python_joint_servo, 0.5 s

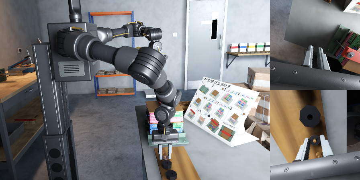R joints 80 40 -124 97 -50 -12 54, 456 -327 29, 0 0 -100, -100 -2 0, 29. L joints 100 38 -103 111 -80 4 -7, 493 266 261, 1 0 -100, 19 -98 1, 13. Torso joints 911. Base. Camera 308 -1192 583, 3 96 -27, 100 -4 -3
right.servo_j([1.392, 0.694, -2.167, 1.693, -0.880, -0.217, 0.941])
right.gripper.move(0.029)
left.servo_j([1.739, 0.672, -1.801, 1.934, -1.402, 0.075, -0.124])
left.gripper.move(0.013)
torso.move(0.911)
base.move(0.000, 0.000, 0.000)

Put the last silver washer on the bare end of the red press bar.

right.servo_j([1.568, 0.668, -2.125, 1.864, -1.039, -0.156, 1.131])
right.gripper.move(0.001)
left.servo_j([1.740, 0.673, -1.801, 1.933, -1.402, 0.077, -0.126])
